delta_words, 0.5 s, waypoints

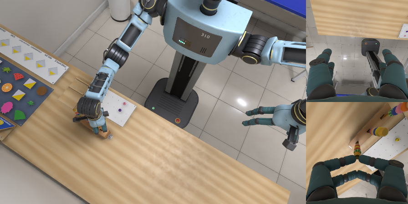R -193 906 251, 0 100 0, -25 0 97, 3, tips 19 -9 109, 19 11 109, -19 5 107, -19 -6 107. L 388 561 148, 0 100 0, -89 0 46, 112, tips 19 66 131, 19 -66 131, -19 -66 131, -19 66 131. Base. Camera 1078, 6 93 37, 100 -6 0

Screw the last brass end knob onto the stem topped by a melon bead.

R right 1 down 1 near 3 cw 7 close 3t500507495i500490493m500493495r500507495 L right 0 B500500500
